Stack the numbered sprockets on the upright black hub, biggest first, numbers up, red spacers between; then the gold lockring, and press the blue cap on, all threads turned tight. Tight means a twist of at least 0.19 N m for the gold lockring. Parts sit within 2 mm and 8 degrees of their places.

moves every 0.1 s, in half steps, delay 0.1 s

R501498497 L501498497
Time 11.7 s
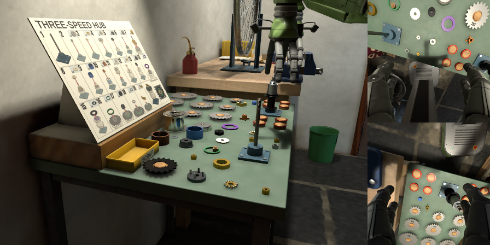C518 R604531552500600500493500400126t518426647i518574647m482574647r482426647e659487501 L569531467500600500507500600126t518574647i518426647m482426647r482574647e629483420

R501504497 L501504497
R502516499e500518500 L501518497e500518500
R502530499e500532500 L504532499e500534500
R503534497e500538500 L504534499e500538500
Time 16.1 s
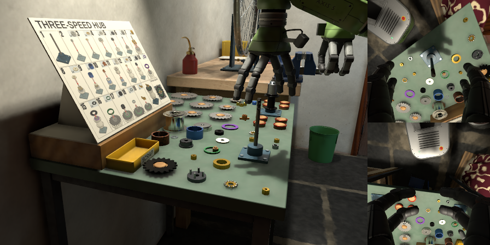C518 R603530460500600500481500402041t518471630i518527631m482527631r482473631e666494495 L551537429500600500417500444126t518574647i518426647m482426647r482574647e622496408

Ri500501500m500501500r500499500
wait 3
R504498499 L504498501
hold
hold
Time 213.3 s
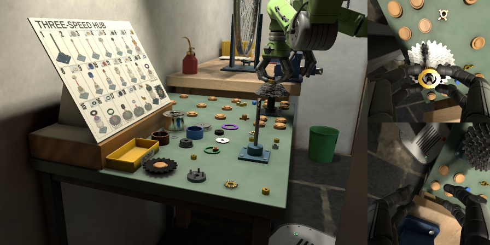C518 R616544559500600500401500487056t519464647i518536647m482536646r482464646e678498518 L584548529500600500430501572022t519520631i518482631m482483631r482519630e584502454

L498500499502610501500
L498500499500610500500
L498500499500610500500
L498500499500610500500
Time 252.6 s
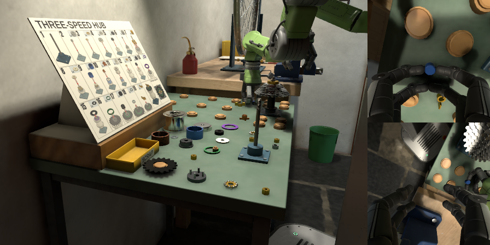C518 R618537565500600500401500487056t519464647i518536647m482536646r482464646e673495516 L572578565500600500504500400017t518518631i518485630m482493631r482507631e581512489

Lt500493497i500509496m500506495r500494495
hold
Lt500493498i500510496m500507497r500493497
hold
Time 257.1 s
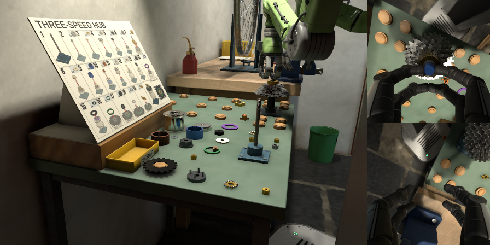C518 R618537565500600500401500487056t519464647i518536647m482536646r482464646e673495516 L579545530500600500504500400012t518515631i518487631m482494630r482506630e584508458

Lt500501500
Lt500502500i500498500m500498500r500502500
Lt500502500i500498500m500498500r500502500
Lt500505500i500494500m500493500r500507500
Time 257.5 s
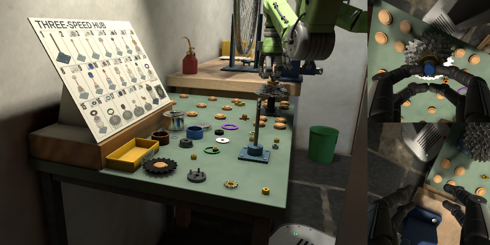C518 R618537565500600500401500487056t519464647i518536647m482536646r482464646e673495516 L579545530500600500504500400016t518517631i518485631m482493630r482508630e584508458

Lt500503499i500496499m500490500r500509500
Lt500500499i500498499r500508500
hold
Lt500498500i500501500r500503500
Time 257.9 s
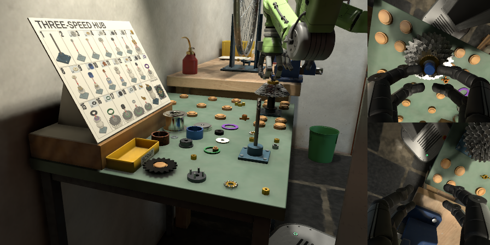C518 R618537565500600500401500487056t519464647i518536647m482536646r482464646e673495516 L579545530500600500504500400024t518520630i518481631m482484630r482515630e584508458

hold
hold
L501494498
L501488498
L501486498
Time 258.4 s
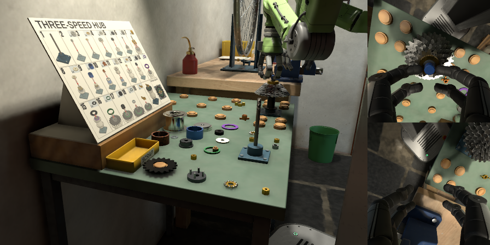C518 R618537565500600500401500487056t519464647i518536647m482536646r482464646e673495516 L580545529500600500504500400021t518519630i518482630m482482630r482518630e584508458

L501486498
L501486498
L500490500
L498494499
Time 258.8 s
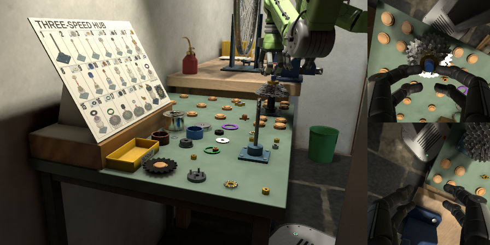C518 R618537565500600500401500487056t519464647i518536647m482536646r482464646e673495516 L580542529500600500504500400021t518519630i518482630m482482630r482518630e584506458

hold
hold
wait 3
L500502500
hold
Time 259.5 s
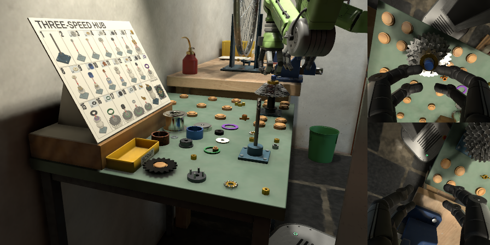C518 R618537565500600500401500487056t519464647i518536647m482536646r482464646e673495516 L580541529500600500504500400021t518519630i518482630m482482630r482518630e584506458

Le499484490
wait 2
Lt500495500i500505500m500505500r500495500
hold
Lt500495500i500505500
Lt500497500i500505500m500505500r500495500
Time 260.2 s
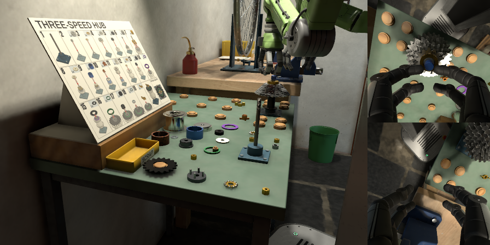C518 R618537565500600500401500487056t519464647i518536647m482536646r482464646e673495516 L580541529500600500504500400014t518515630i518485631m482485630r482515630e584506458

Lt500497500i500505500m500505500r500495500
Lt500497500i500505500
Lt500496500i500505500m500505500r500495500
Lt500496500i500505500m500505500r500495500
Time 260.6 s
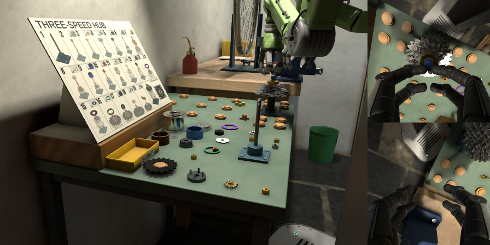C518 R618537565500600500401500487056t519464647i518536647m482536646r482464646e673495516 L579541529500600500504500400005t518511631i518490631m482490630r482510630e584506458

L501502498t500496500i500505500r500495500
L501508498t500496500i500503500m500503500
L500512500t500499499i500503498m500503498r500497498
L500512500t500498498i500504497m500505497r500496497
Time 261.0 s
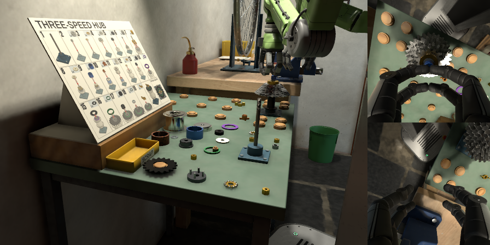C518 R618537565500600500401500487056t519464647i518536647m482536646r482464646e673495516 L580542529500600500504500400000t518507631i518494631m482493631r482507631e584507458

L499516497t500492495i500513492m500514491r500486491
L499518497t500486491i500521485m500522483r500478483
L498518499t500484490i500525482m500526479r500474479
L497518498t500484490i500524483
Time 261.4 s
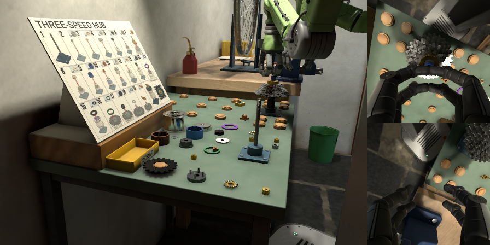C518 R618537565500600500401500487056t519464647i518536647m482536646r482464646e673495516 L580543530501600500504500400000t518506628i518496628m482494630r482506630e584508458

L498520496
hold
hold
L499504497t500485491m500524480r500475480
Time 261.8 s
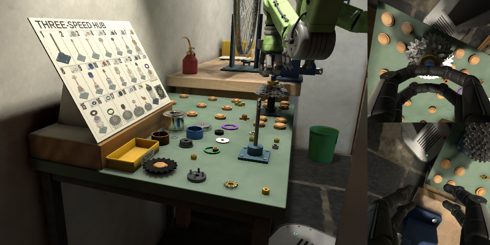C518 R618537565500600500401500487056t519464647i518536647m482536646r482464646e673495516 L580543530501600501504501400000t518506627i518496627m482495630r482505630e584508458

L499492497t500491495i500516490m500517487r500483487
L499490497t500503500i500500498m500501496r500499496
L499490497t500512503i500488502m500488501r500511501
L499494497t500512503i500486502m500487501r500513501
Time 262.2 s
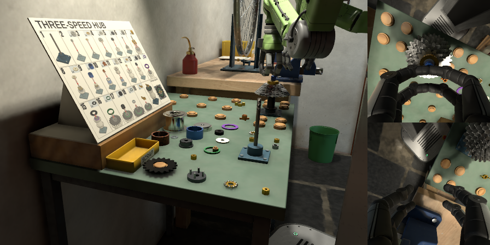C518 R618537565500600500401500487056t519464647i518536647m482536646r482464646e673495516 L580542530501600500504500400000t518506629i518496629m482495629r482505630e584507458

Lt500509502r500511502e500488493
L500500500m500494501
L500506500
L500510500
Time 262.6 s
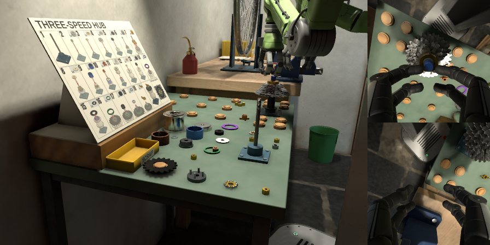C518 R618537565500600500401500487056t519464647i518536647m482536646r482464646e673495516 L580542529500600500504500400019t518518631i518483631m482483630r482517631e584506458

L500514500
L500514500
L501514498
hold
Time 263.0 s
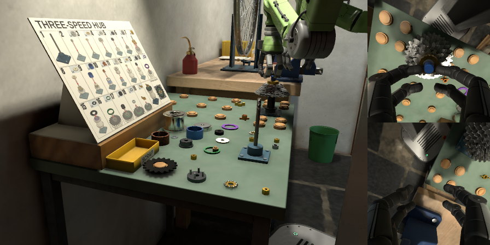C518 R618537565500600500401500487056t519464647i518536647m482536646r482464646e673495516 L580544529500600500504500400020t518518631i518482631m482482630r482518631e584507457

L500504500
hold
hold
Lt500496500i500503500m500503500r500497500
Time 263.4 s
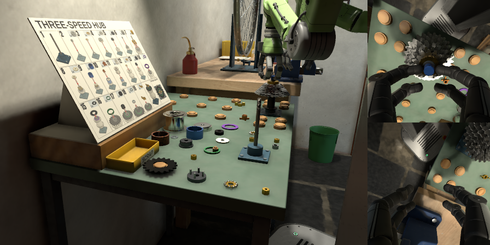C518 R618537565500600500401500487056t519464647i518536647m482536646r482464646e673495516 L580546529500600500504500400020t518518631i518482631m482482630r482518631e584508457

Lt500494500i500505500m500505500r500495500
Lt500494500i500505500r500495500
Lt500501499i500505500m500505500r500495500
Li500500499m500505500r500495500
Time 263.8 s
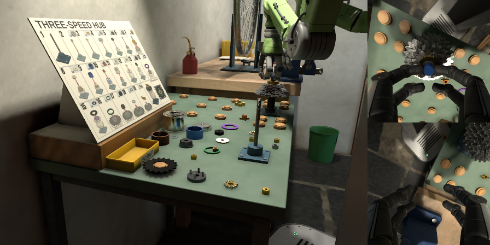C518 R618537565500600500401500487056t519464647i518536647m482536646r482464646e673495516 L580546529500600500504500400014t518515632i518485631m482486630r482514631e584508457

Li500500499m500505500r500495500
Lm500505500r500495500
Lm500505500r500495500
Lm500505500r500495500
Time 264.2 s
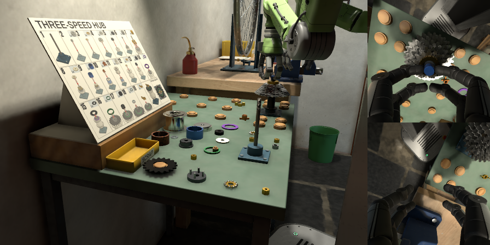C518 R618537565500600500401500487056t519464647i518536647m482536646r482464646e673495516 L580546529500600500504500400016t518517630i518485631m482492631r482508631e584508457

Lt500497500i500503499m500501499r500498499
Lr500499498
Lt500496499i500504499m500501498r500498498
Lt500497499m500502499
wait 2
L500496500
hold
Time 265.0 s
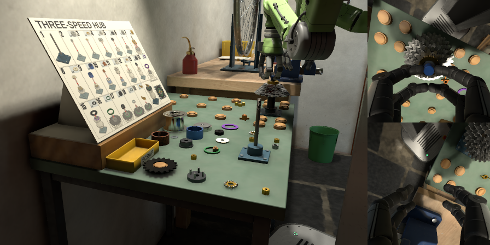C518 R618537565500600500401500487056t519464647i518536647m482536646r482464646e673495516 L580546529500600500504500400014t518515631i518485631m482493630r482506630e584508457

L500494500
Le500492496
hold
L500496500
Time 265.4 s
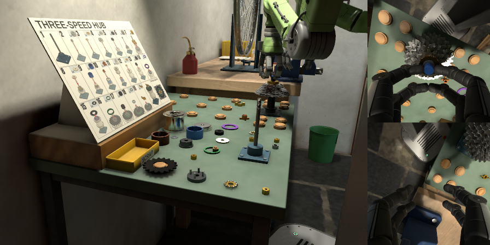C518 R618537565500600500401500487056t519464647i518536647m482536646r482464646e673495516 L580545529500600500504500400014t518515631i518485631m482493630r482506630e584508457

hold
hold
L501496498t500498499i500503499
L501494498t500499500i500501500m500501500r500499500
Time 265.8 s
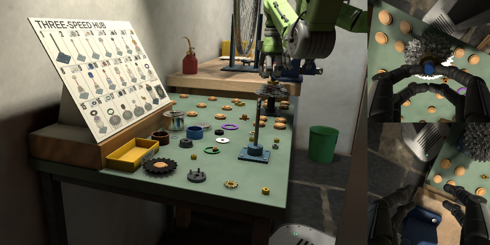C518 R618537565500600500401500487056t519464647i518536647m482536646r482464646e673495516 L580545529500600500504500400014t518515631i518485631m482493630r482506630e584507457

L500494500t500501500i500499500m500499500r500501500
L500494500t500502500m500498500r500502500
Lt500502500i500498500m500498500r500502500
L499494497t500503500i500496500m500495500r500505500
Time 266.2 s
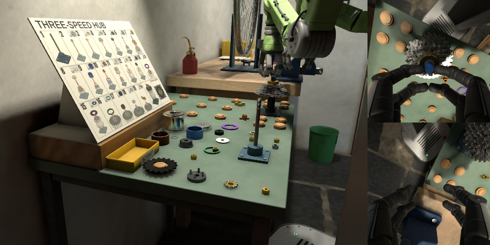C518 R618537565500600500401500487056t519464647i518536647m482536646r482464646e673495516 L580543529500600500504500400016t518517631i518484632m482492630r482508631e584507457

L498486499t500507500i500492499m500487500r500513500
L498478499t500512500i500487499m500483500r500518500
L492468495t500512500i500487499m500482500r500518500
L480458487t500507500i500492500m500488500
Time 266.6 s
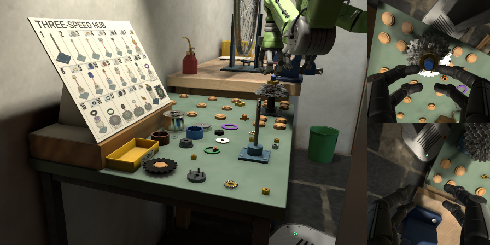C518 R618537565500600500401500487056t519464647i518536647m482536646r482464646e673495516 L579540529500600500504500400035t518526632i518475631m482479631r482521631e584505458

L455462474i500497500
L432470461
L419476456t500499499
L418478454
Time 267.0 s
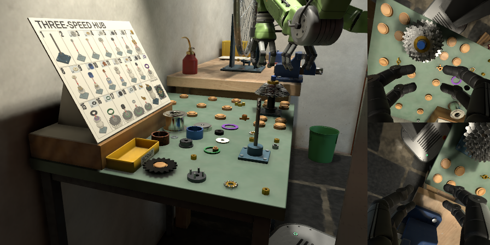C518 R618537565500600500401500487056t519464647i518536647m482536646r482464646e673495516 L569533523501600500504500400045t518531632i518470631m482470631r482530631e586499455

L434482462
L455488474
L479494489
L493500496
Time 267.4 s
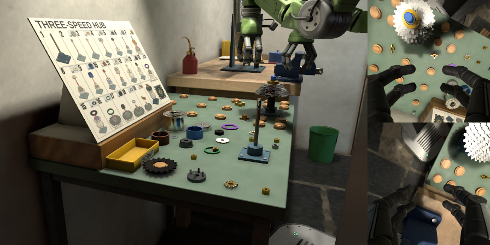C518 R618537565500600500401500487056t519464647i518536647m482536646r482464646e673495516 L557529516501600500504500400044t518530631i518470631m482470631r482530631e589494453

hold
L500500500
hold
hold
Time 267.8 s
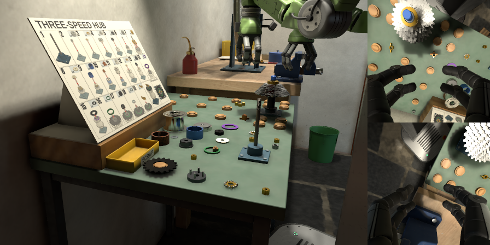C518 R618537565500600500401500487056t519464647i518536647m482536646r482464646e673495516 L556529516500600500504500400044t518530631i518470631m482470631r482530631e589494453

hold
hold
hold
hold
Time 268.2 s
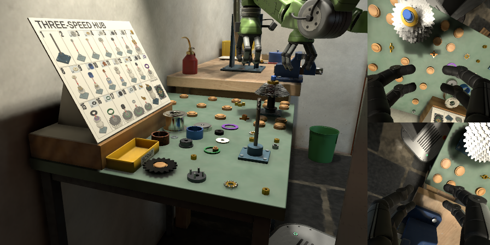C518 R618537565500600500401500487056t519464647i518536647m482536646r482464646e673495516 L556529516500600500504500400044t518530631i518470631m482470631r482530631e589494453

done
